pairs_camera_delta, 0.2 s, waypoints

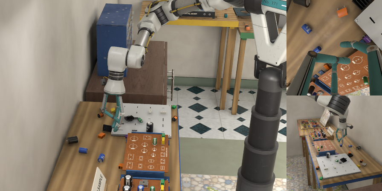R -131 129 1841, -11 96 25, 98 6 21, 45, tips 0 37 172, 21 12 200, -23 13 200. Base. Camera 1033, 2 -89 -45

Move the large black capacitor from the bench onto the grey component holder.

position x=-62 y=+0 z=+9 rotation rx=-2.1 ry=-9.9 rz=+14.9 grip=-1 thumb thumb_x=+0 thumb_y=+0 thumb_z=+0 index index_x=+0 index_y=+0 index_z=+0 middle middle_x=+0 middle_y=+0 middle_z=+0 | base forward=+0 left=+0 turn_left=+0.0
